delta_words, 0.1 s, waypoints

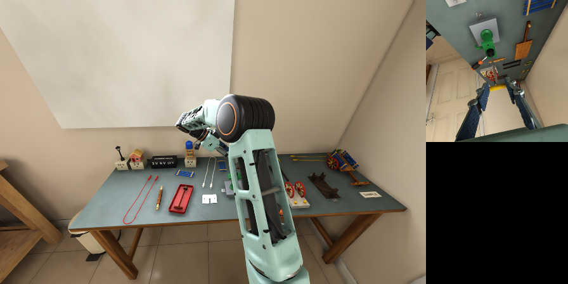R 101 417 564, 76 64 5, -7 -1 100, 43. Base. Camera 667, 0 51 86, 100 0 0

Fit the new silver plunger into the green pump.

R left 1 down 8 tipaway 0 close 9 B500500500
